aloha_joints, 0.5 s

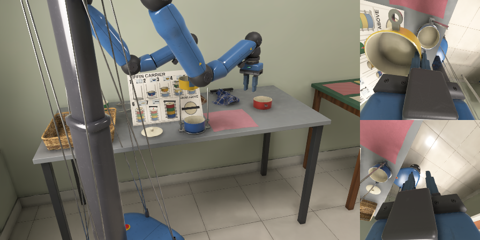R joints 17 25 90 0 -115 -19, 548 -355 267, 0 0 -100, 3 -100 0, 30. L joints -32 25 87 0 -112 -9, 501 -44 250, 0 0 -100, -66 -76 0, 6. Torso joints 841. Base. Camera -688 -907 715, 71 57 -42, 61 -79 -4
[-0.553, 0.432, 1.518, 0.004, -1.950, -0.160, 0.07, 0.291, 0.430, 1.574, 0.002, -2.005, -0.323, 0.32, 0.841, 0.000, 0.000, 0.000]

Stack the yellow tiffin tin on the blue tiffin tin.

[-0.645, 0.411, 1.538, 0.005, -1.940, -0.059, 0.00, 0.291, 0.430, 1.575, 0.002, -2.006, -0.323, 0.32, 0.841, 0.000, 0.000, 0.000]
